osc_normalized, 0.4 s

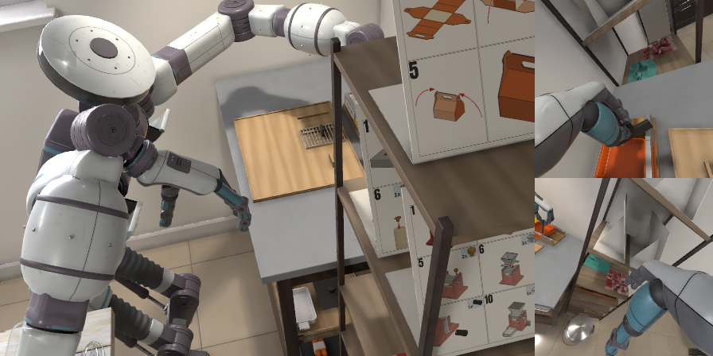R 383 -341 1305, 0 0 -100, 100 0 0, 119, tips 21 -14 152, 30 130 154, 6 130 155. L 786 280 1017, 0 0 -100, -66 76 0, 1, tips 21 -48 153, 33 -70 155, 9 -70 154. Base. Camera 613 -1042 2038, -11 73 -67, 99 5 -10

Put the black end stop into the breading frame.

[0.000, 0.000, 0.000, 0.000, 0.000, 0.000, -1.00, 0.000, 0.000, 0.000, 0.000, 0.000, 0.000, 0.000, 0.000, 0.000, 0.240, -0.031, -0.011, 0.008, 0.012, -0.429, 1.00, 0.000, 0.000, 0.000, 0.000, 0.000, 0.000, 0.000, 0.000, 0.000, 0.000, 0.000, 0.000]
